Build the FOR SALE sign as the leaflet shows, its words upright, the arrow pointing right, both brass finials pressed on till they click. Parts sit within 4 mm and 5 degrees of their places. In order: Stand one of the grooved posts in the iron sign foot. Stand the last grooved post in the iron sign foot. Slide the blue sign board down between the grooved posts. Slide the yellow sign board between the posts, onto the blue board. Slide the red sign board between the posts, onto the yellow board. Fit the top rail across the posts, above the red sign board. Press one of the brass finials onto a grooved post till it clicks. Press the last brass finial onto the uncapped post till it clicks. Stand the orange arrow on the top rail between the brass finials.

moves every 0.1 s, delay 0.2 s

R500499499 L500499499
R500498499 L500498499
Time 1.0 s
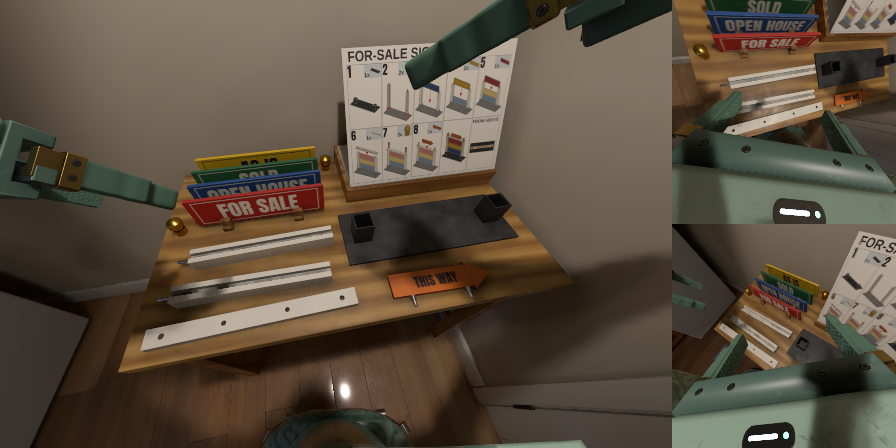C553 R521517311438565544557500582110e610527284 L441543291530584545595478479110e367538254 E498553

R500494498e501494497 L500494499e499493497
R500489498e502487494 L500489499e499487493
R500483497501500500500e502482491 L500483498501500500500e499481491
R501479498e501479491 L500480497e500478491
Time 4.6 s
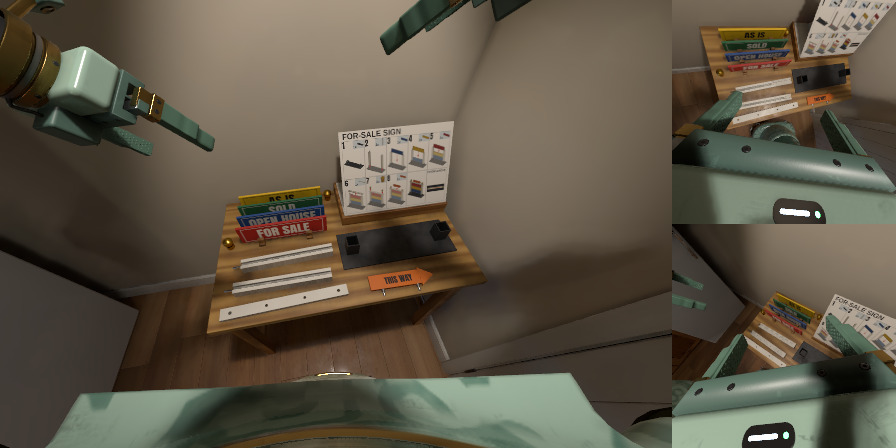C553 R520519340438565543557500582110e607525292 L439545320530584545595478479110e369536265 E498553

B500501502
B502503509
B504507520
B506511531
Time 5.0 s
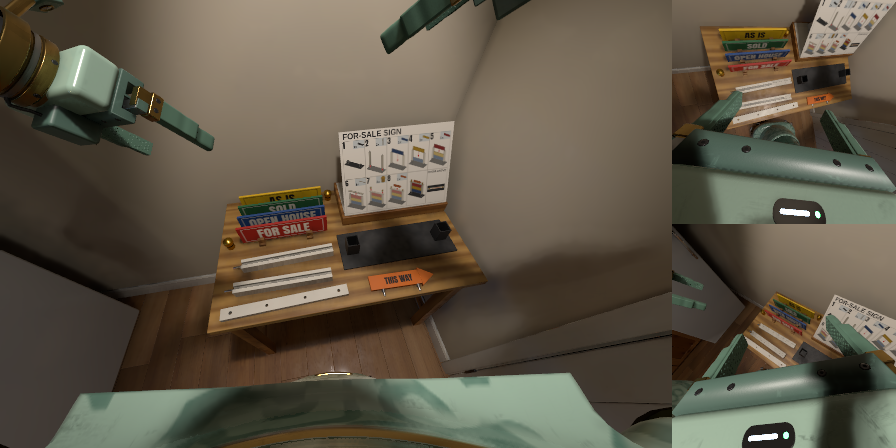C553 R520519340438565544557500582110e607525292 L439545320530584545595478479110e369536266 E498553

B507515542
B508518552
B510521561
B511524567
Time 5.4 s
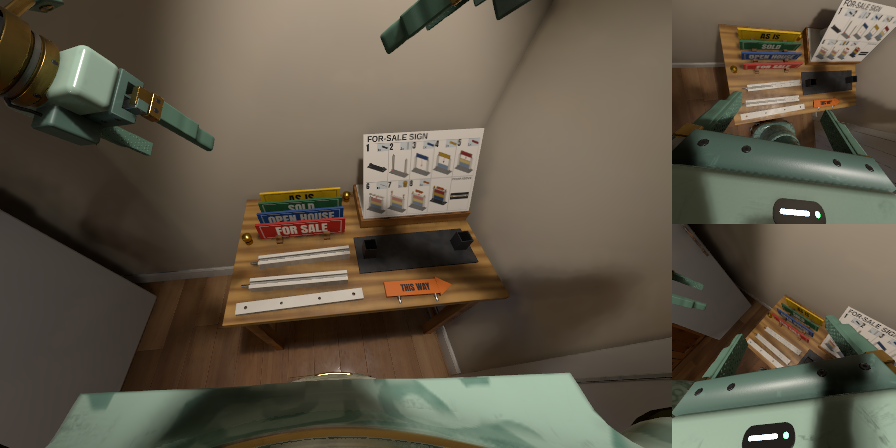C553 R520519340438565544557500582110e607525292 L439545320529584545595478479110e369536265 E498553

B512527574
B513528579
B513529582
B513530582
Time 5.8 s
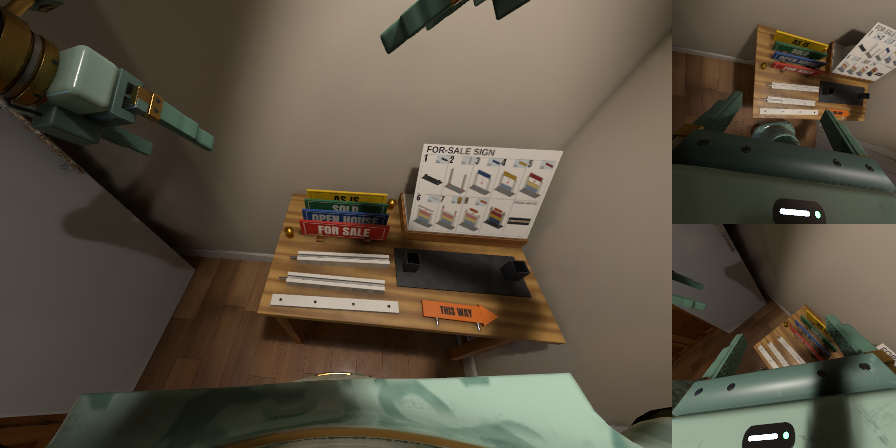C553 R520519340438565544557500582110e611525288 L439545320529584545595478479110e372536268 E498553

B513530583
B513529581
B512528578
B512526572
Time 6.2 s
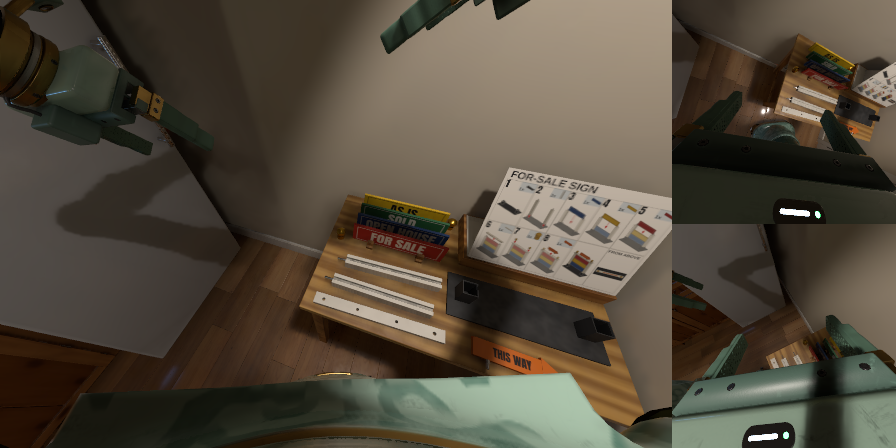C553 R520519340438565544557500582110e611525288 L439545320530584545595478479110e372536269 E498553

B511523565
B510520557
B508517548
B506513538
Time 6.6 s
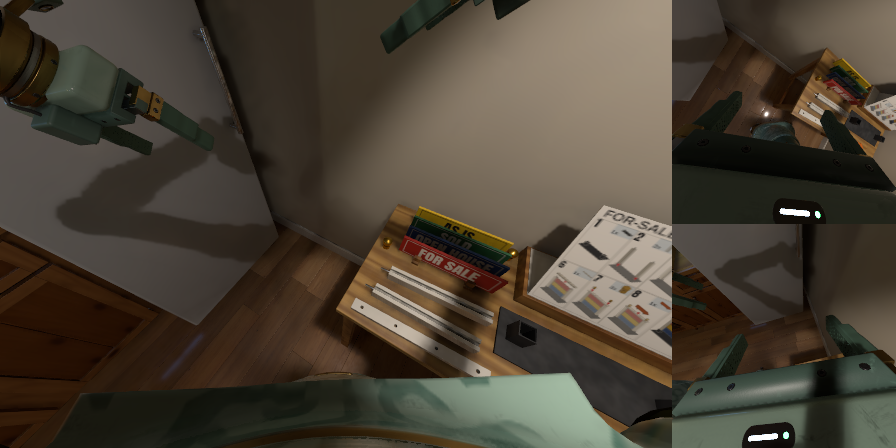C553 R520519340438565544557500582110e610525289 L439545320530584545595478479110e371536268 E498553

B505510527
B503506516
hold
hold
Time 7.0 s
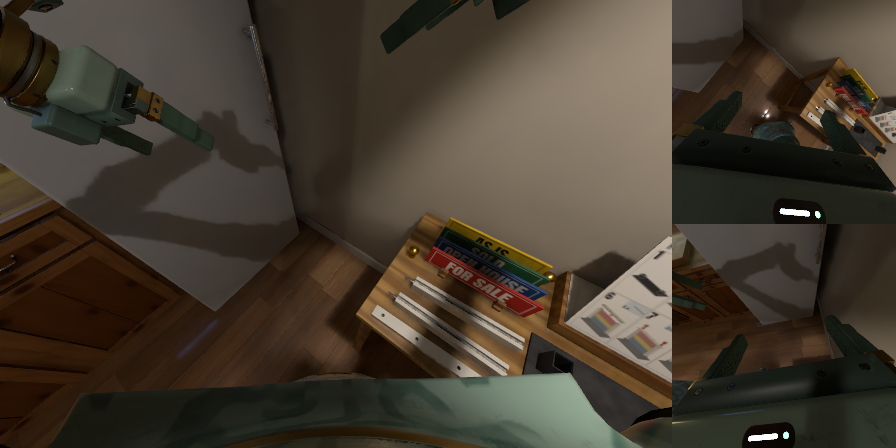C553 R520519340438565544557500582110e609525291 L439545320530584545595478479110e370536266 E498553

hold
hold
hold
hold
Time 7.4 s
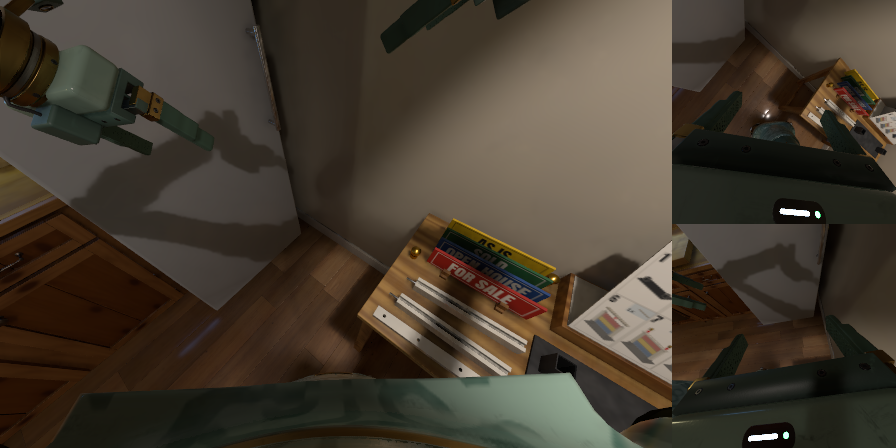C553 R520519340438565544557500582110e607525292 L439545320530584545595478479110e369536266 E498553

hold
hold
hold
hold
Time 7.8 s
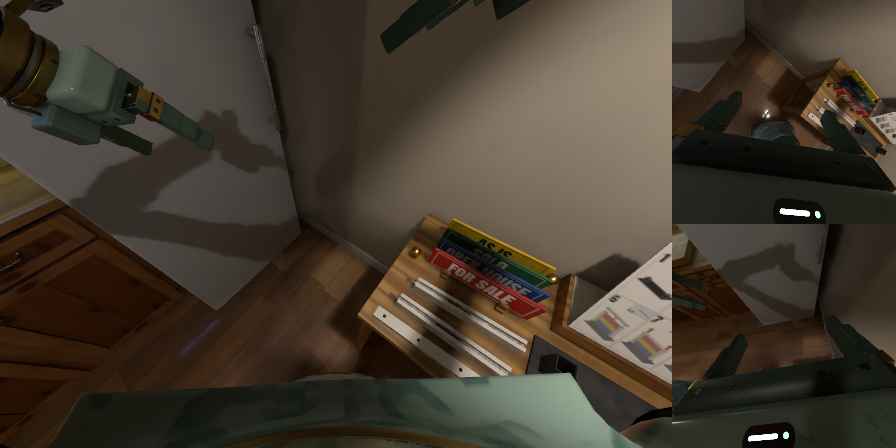C553 R520519340438565544557500582110e607525292 L439545320530584545595478479110e369536266 E498553

E496499
E478497
E448493
E414488
E382484
E360480
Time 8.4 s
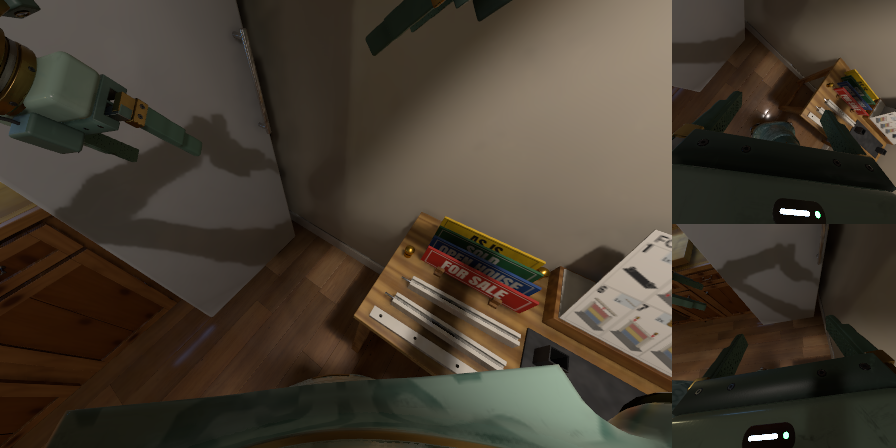C552 R512519341435565539551500586110e603525300 L433545315526584547596478486110e367536256 E494552

E348479
E350479
E364481
E388484
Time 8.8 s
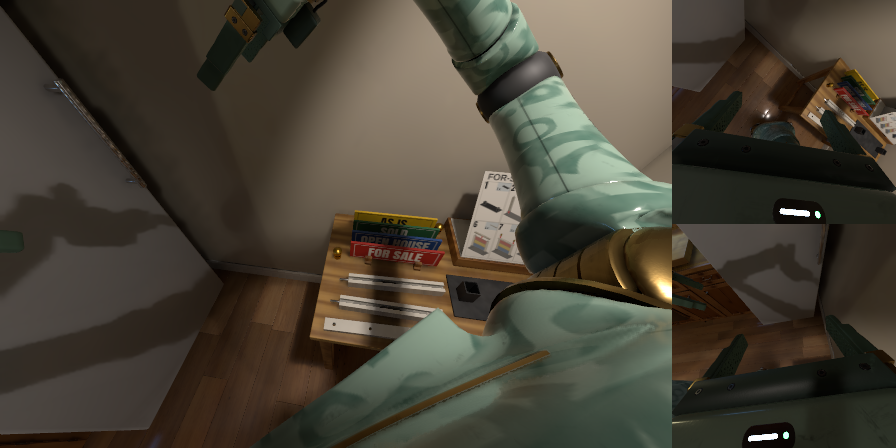C548 R453520331424565500501500600110e552526342 L398546269499584554590478537110e371538185 E463548

E421489
hold
hold
hold
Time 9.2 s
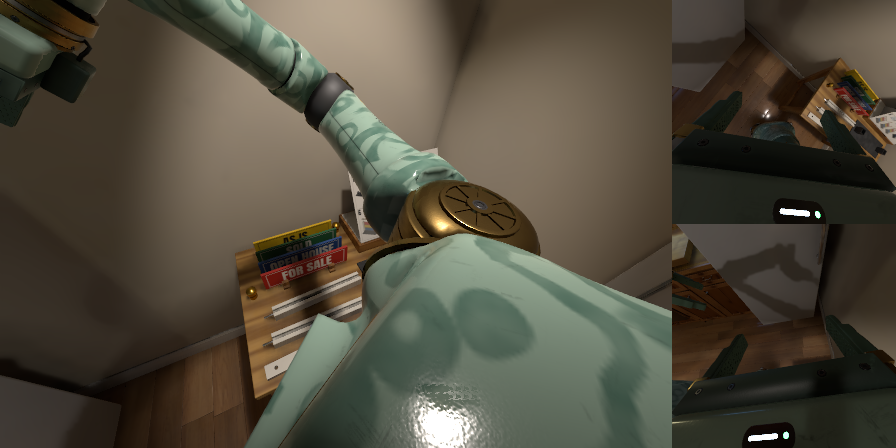C544 R408522295434565463451500587110e489528353 L391548214473584546561478576110e409539127 E434544

hold
hold
hold
hold
R505506513500501500500
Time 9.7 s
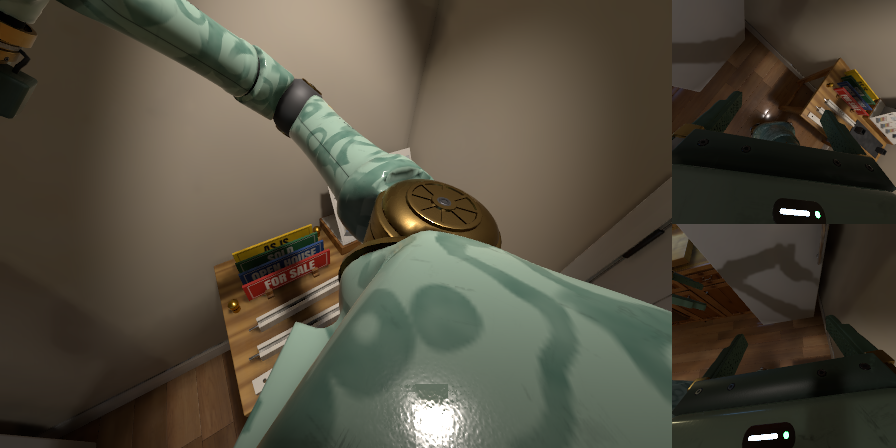C543 R403522289436565458446500584110e481528352 L392548207469584544555478580110e416539121 E430543

R510515526500502500500
R513524532
R512531531500501500500
R512536530
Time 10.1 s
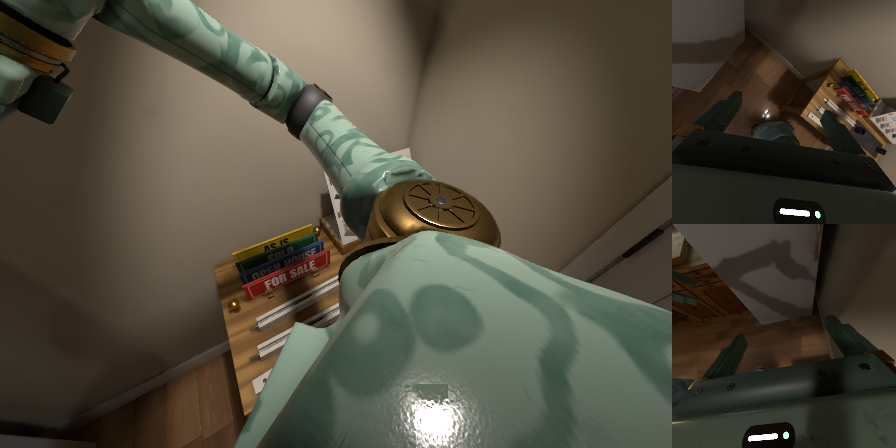C543 R405525294436565459447500585110e485531355 L392548207470584544555478580110e416540121 E430543

R512539530
R512539531
R512539532
R512536530
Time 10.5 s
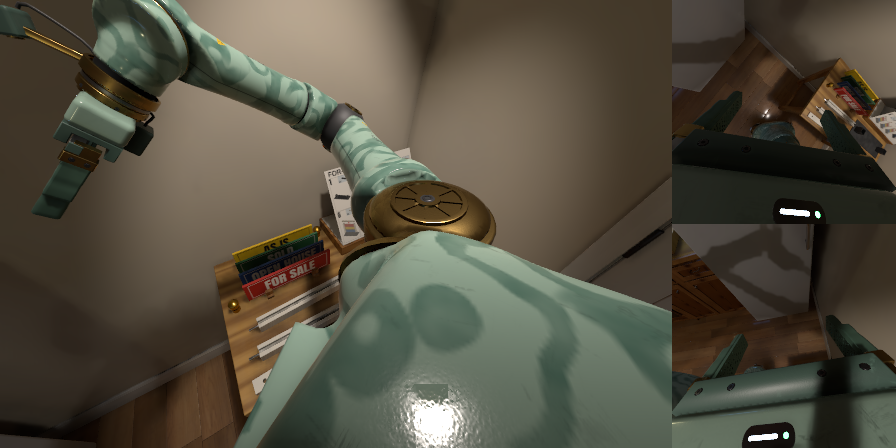C543 R411542308435565460447500585110e500540360 L392548207470584544555478580110e416539121 E430543

R511532526
R508524520
R505517514
R503509507
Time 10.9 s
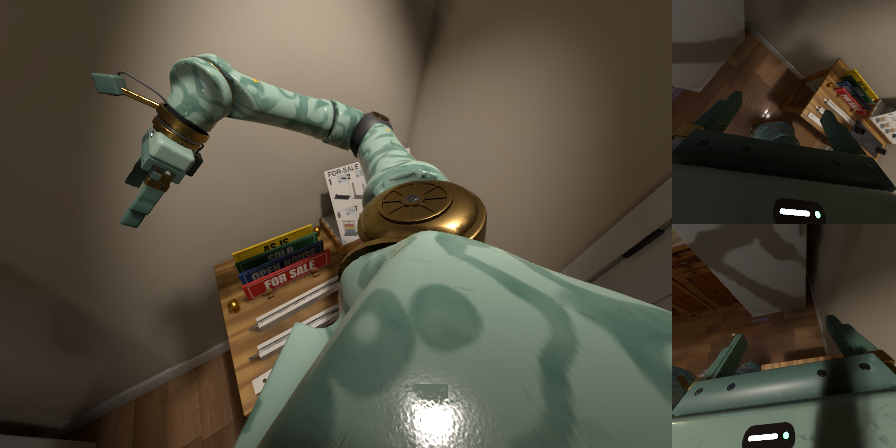C543 R415556320435565460447500585110e515544362 L392548207469584544555478580110e416539121 E430543

hold
hold
hold
hold
hold
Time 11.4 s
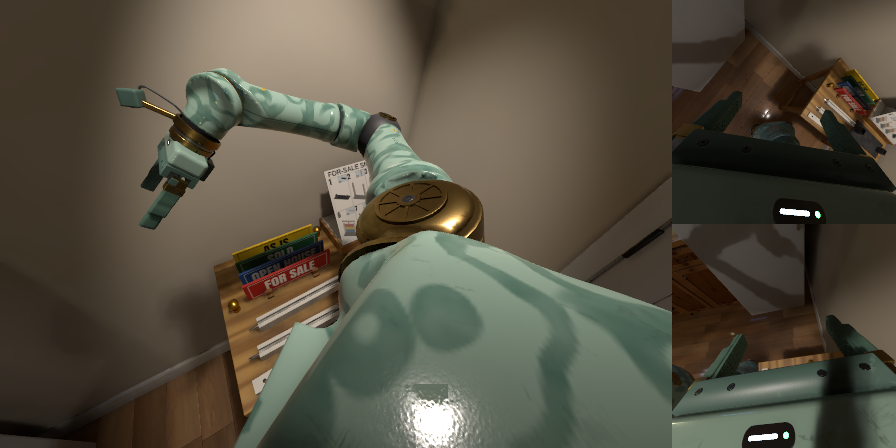C543 R416559322435565460447500585110e519544362 L392548207469584544555478580110e416539121 E430543

R500499498
R499497495498499501500
R497495490495499502500
R496493485492498503500
R495490480489498503500e496500500
R494487476485497504500e496500500
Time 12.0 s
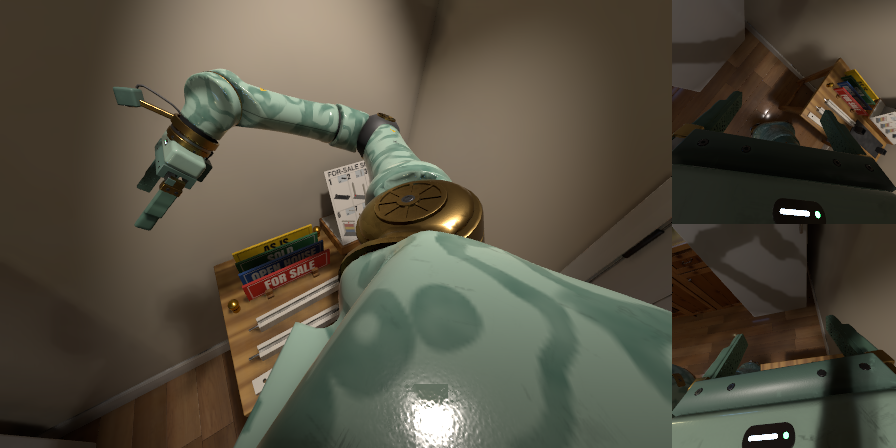C543 R416558320435563457447502585110e518545362 L392548207469584544555478580110e416539121 E430543

R493483472482497504500e494502500
R492480470479498504500e491505499
R492476470476498504500e491506499
R491472471473499504500e491506499
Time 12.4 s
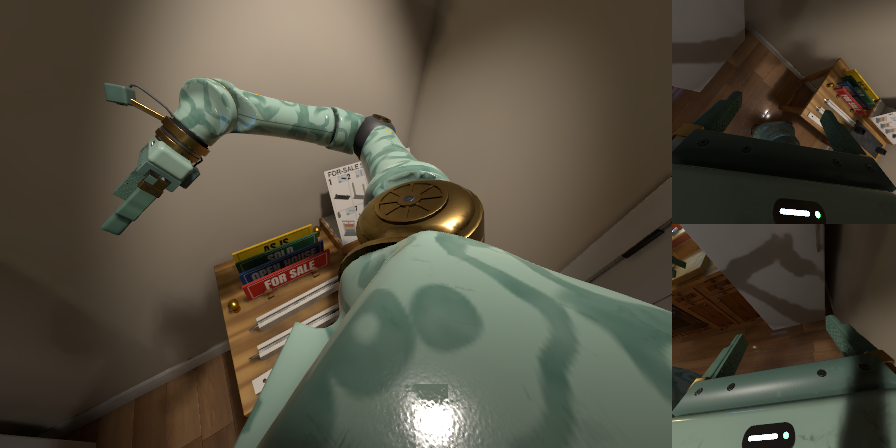C543 R413553311434550444443516581110e516546362 L392548207469584544555478580110e416539121 E430543

R490469474470501503500e491507499
R488466478467502501500e488508498
R486466484465504499500e486509497
R483468491462506496500e487509497
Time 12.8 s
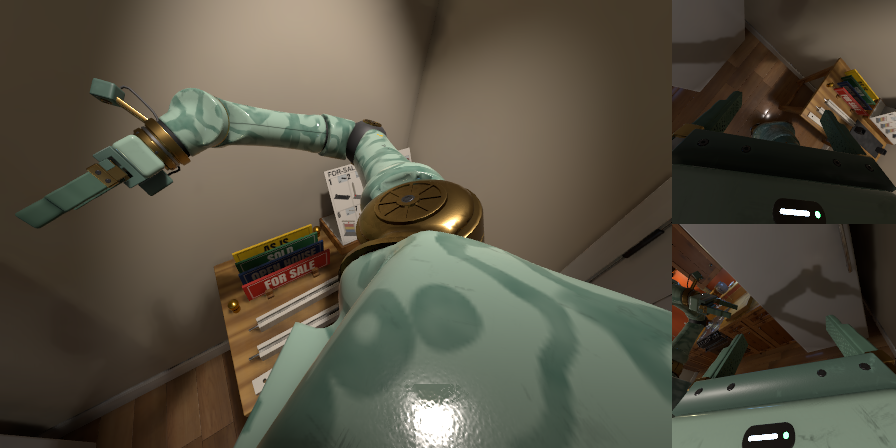C543 R409542299432522430442543569110e512548362 L392548207469584544555478580110e416539121 E430543

R480472499461508494500e487510497
R477479506460509491500e486511496
R474489512460511487500
R471501517461513482500
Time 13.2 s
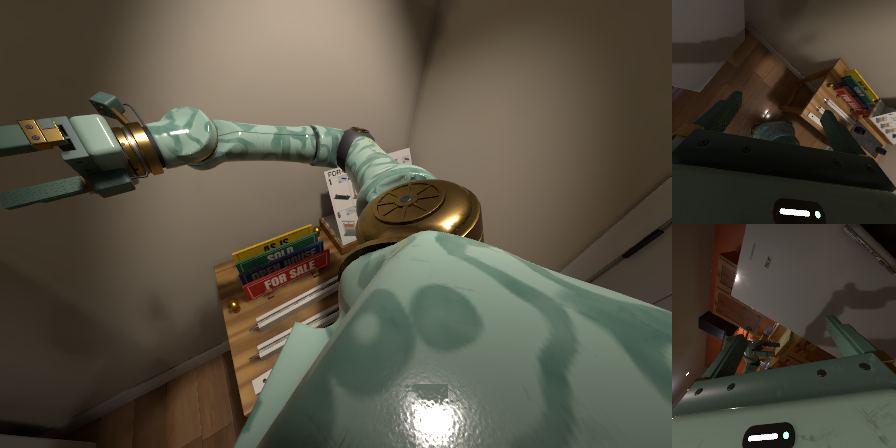C543 R402529295427489433450576542110e506551360 L392548207469584544555478580110e416540121 E430543

R470515519462514478500
R471531521464516475500e486513494
R473548523466518471500e486516493
R479566524469519466500e488518492
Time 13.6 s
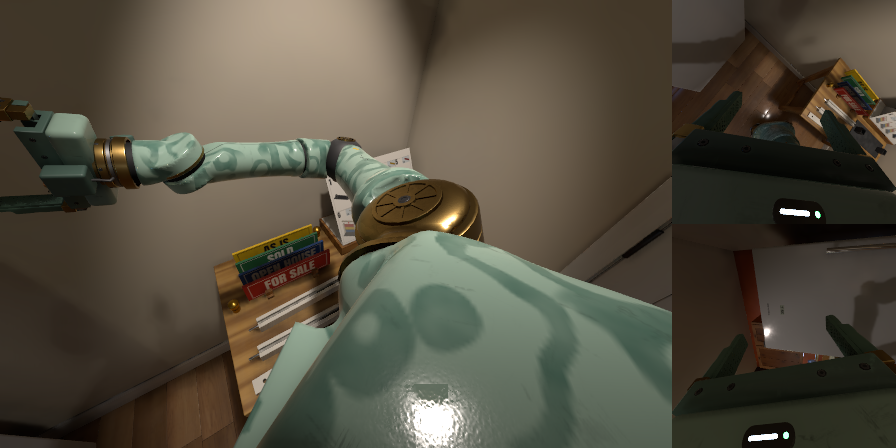C543 R390529301412478457476597499110e500555359 L392548207469584544555478580110e416540121 E430543

R488581525473521463500e491518492
R500593528477523461500e495521491
R513599531482523461500e500523491
R527600532487523461500e504525491
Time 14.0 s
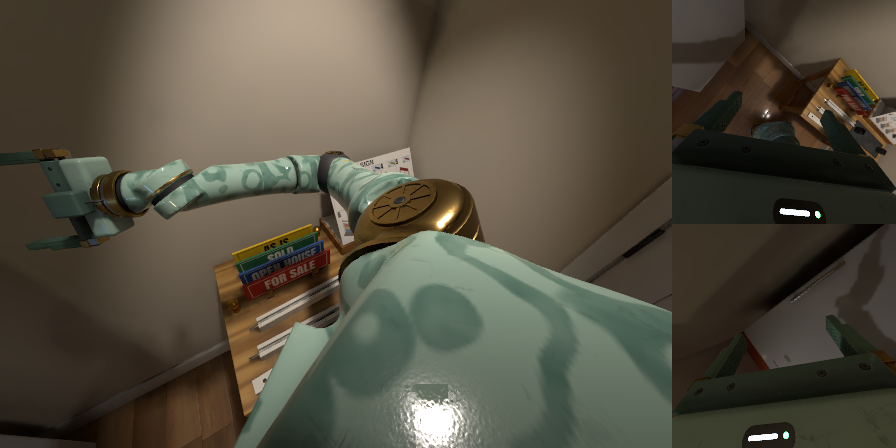C543 R382550309401504484510592462110e496562355 L392548207469584544555478580110e416539121 E430543

R540599532491522461500e507525491
R551593530494520462500e510525490
R559585527496518462500e513524490
R565575523498516464500e514523489
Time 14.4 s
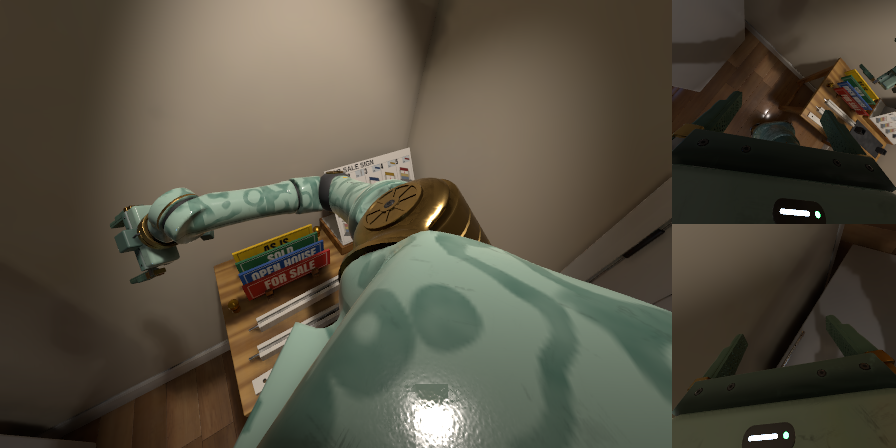C543 R391595323421560510539563433110e497572352 L392548207469584544555478580110e416539121 E430543

R567565518499513466500e514521490
R568556514499510467500e515519490
R566546511499508470500e515517490
R562537509500506473500e515515491
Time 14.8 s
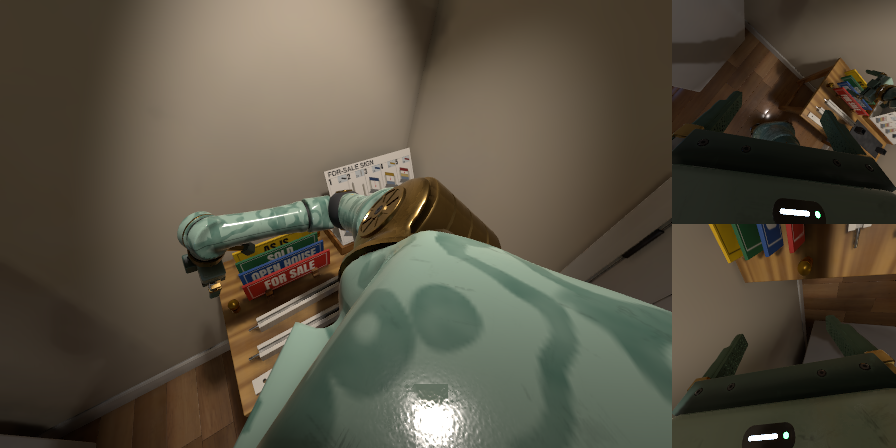C543 R417627333464591520549537421110e504582348 L392548207469584544555478580110e416540121 E430543

R557530507500504475500e514514491
R551523506500502478500e513512492
R545518505500501481500e512509493
R538514505500500484500e510508494
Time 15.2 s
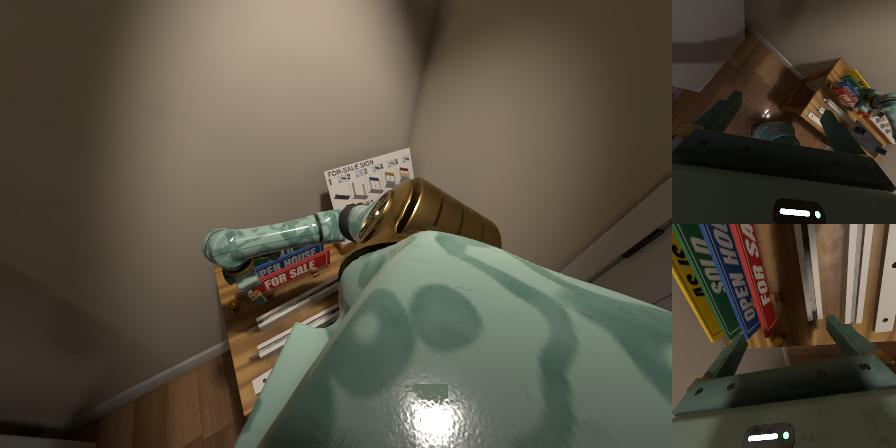C543 R443643336503598521553516417110e510588344 L392548207469584544555478580110e416539121 E430543

R530510503500500487500e508506495
R523508502500500491500e507505496
R517505502500500493500e505503498
R511503502e503502499
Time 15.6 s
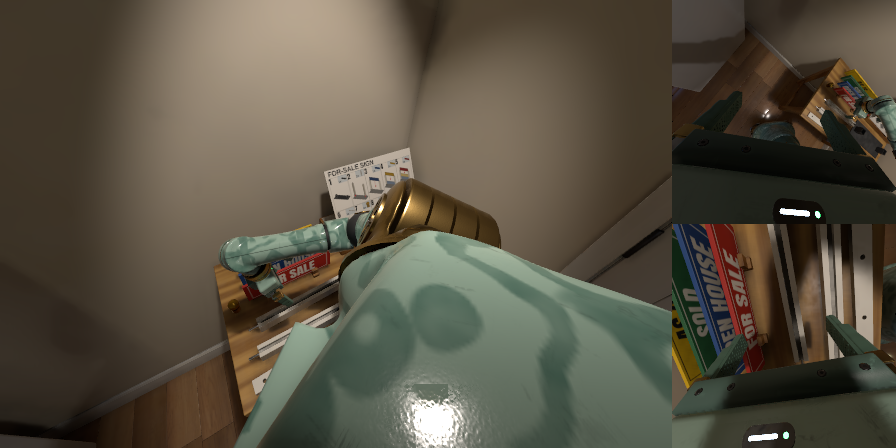C543 R457649338523595521555505416110e515592342 L392548207469584544555478580110e416540121 E430543

R504501501500500498500
hold
hold
hold
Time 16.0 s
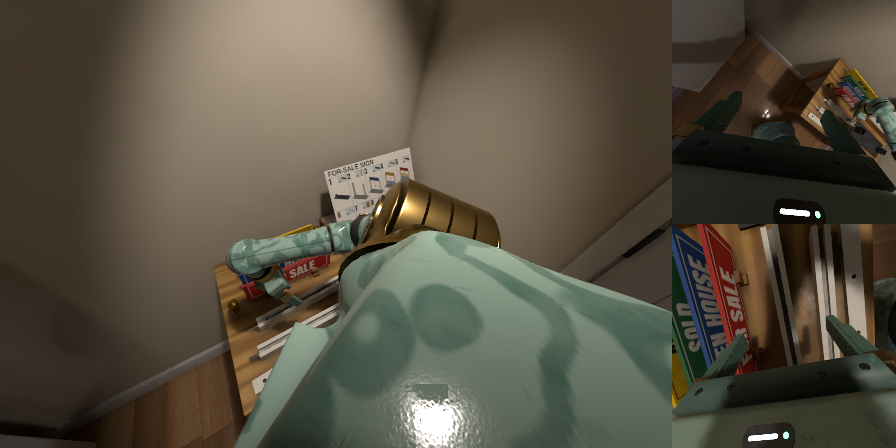C543 R464650339531593521555500417110e517592341 L392548207469584544555478580110e416539121 E430543

R505510502500500500460
R509523505500500500460
R513535508500501500460
R515540509500501500490
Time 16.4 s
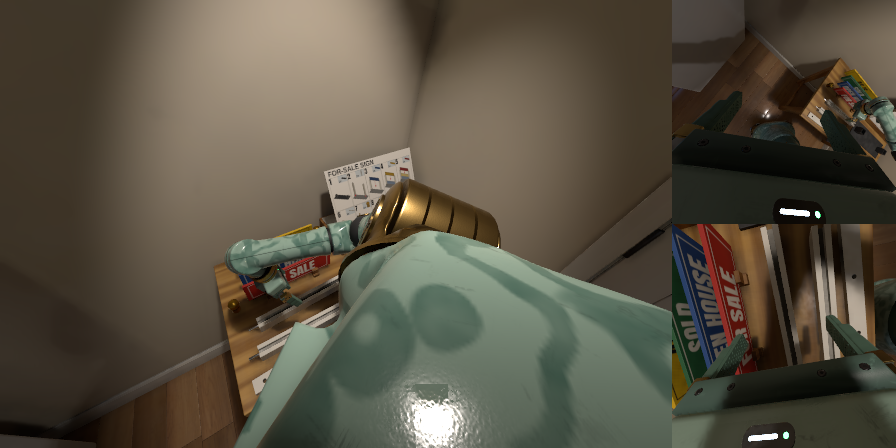C543 R464652339532593521555500416108e517593341 L392548207469584544555478580110e416539121 E430543

R515540509
R513536508
R509529505
R505522503
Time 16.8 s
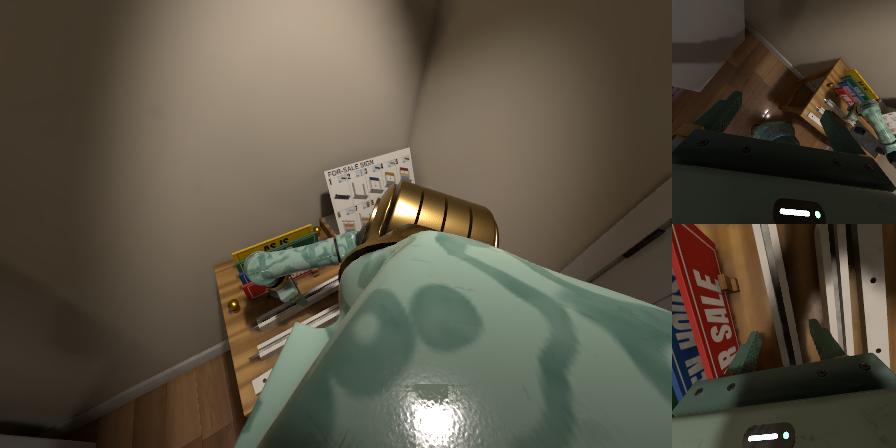C543 R470667342533592520554499416067e521597337 L392548207469584544555478580110e416539121 E430543

R501517501
R500515500
R500509499
hold
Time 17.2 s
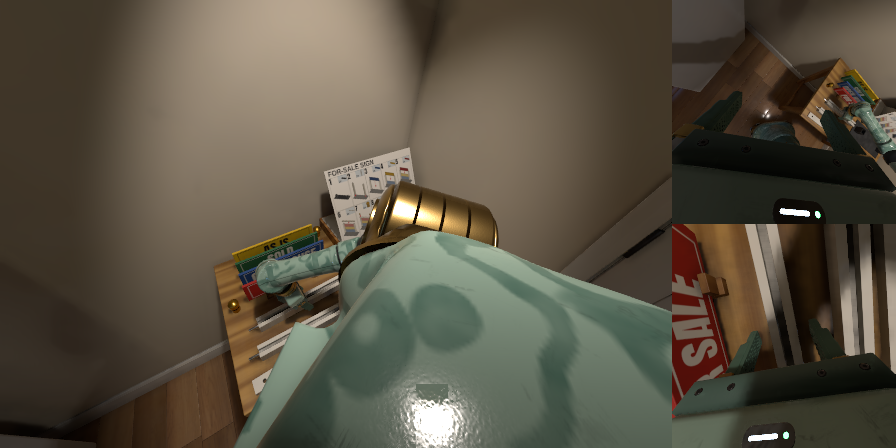C543 R472678344533592520554499416067e521599334 L392548207469584544555478580110e416539121 E430543

hold
R500499500500501501460
R500499500500501500460
R500499500500500500460
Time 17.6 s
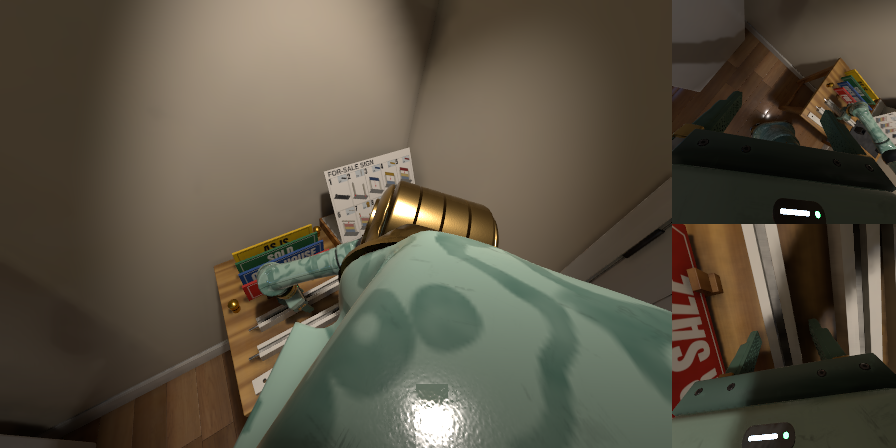C543 R472680344532593520554499416067e520600333 L392548207469584544555478580110e416539121 E430543

R500500500500500500465
hold
hold
Re502506492
Re505514480
